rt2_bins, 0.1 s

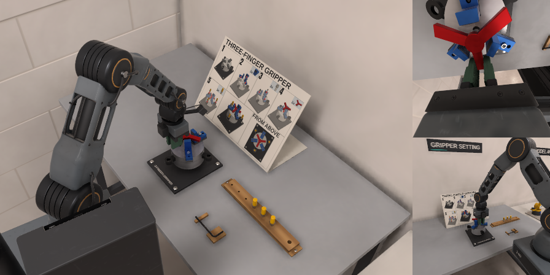R 270 -362 138, 1 0 -100, -99 -14 -1, 13. Base. Camera -637 24 1162, 61 -34 -72, -49 -87 -1

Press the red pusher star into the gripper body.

0 128 128 127 128 128 128 255 128 128 128
